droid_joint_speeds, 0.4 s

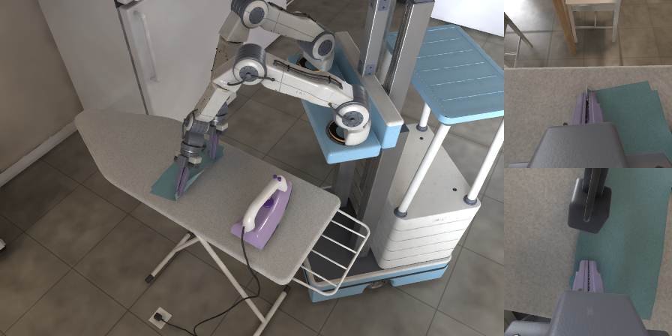R joints -19 47 113 73 11 -104, 705 10 898, 20 27 -94, 79 -62 -1, 0. L joints -16 59 90 -72 36 128, 839 169 911, 40 47 -78, 76 -65 0, 2. Torso joints 793. Camera 731 1100 2035, -10 -66 -75, -98 19 -3

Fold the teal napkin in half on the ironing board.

[0.00, 0.00, 0.00, 0.00, 0.00, 0.00, 0.94, 0.01, -0.01, 0.04, -0.02, -0.03, 0.02, 0.62, 0.000]
